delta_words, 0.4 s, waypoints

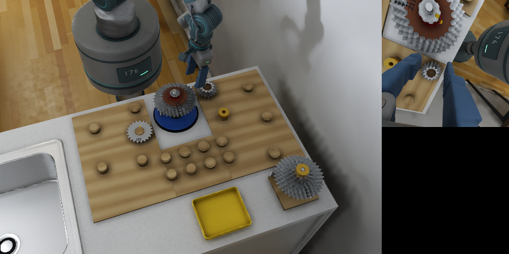R 5 1035 904, -17 98 5, -47 -12 87, 51. Base. Camera 1160, 0 84 55, 100 0 0

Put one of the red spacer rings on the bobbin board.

R left 74 up 24 near 76 tipnear 1 cw 2 B500500500
